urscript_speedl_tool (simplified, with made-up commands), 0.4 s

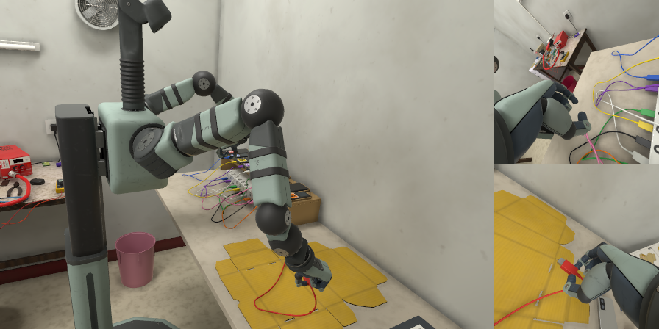R 193 532 643, -4 98 21, 99 1 15, 5, tips 15 26 91, 16 50 92, 5 38 54, -8 36 47. L -55 455 1327, 1 99 12, 100 0 -9, 11, tips 15 -23 90, 15 -56 92, 5 -37 62, -9 -34 55. Base. Camera 647, 3 33 94, 100 -8 0

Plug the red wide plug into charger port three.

right: speedl(in_tool([0.160, 0.033, 0.034, 0.02, -0.01, -0.19]), a=5)
right: rq_move(255)
right: set_thumb([0.000, 0.000, 0.000])
right: set_index([0.000, 0.000, 0.000])
right: set_middle([0.000, 0.000, 0.000])
right: set_ring([0.000, 0.000, 0.000])
left: speedl(in_tool([-0.001, 0.000, 0.000, 0.00, 0.00, 0.00]), a=5)
left: rq_move(219)
left: set_thumb([0.000, 0.000, 0.000])
left: set_index([0.000, 0.000, 0.000])
left: set_middle([0.000, 0.000, 0.000])
left: set_ring([0.000, 0.000, 0.000])
set_base([0.001, -0.071, -0.190])
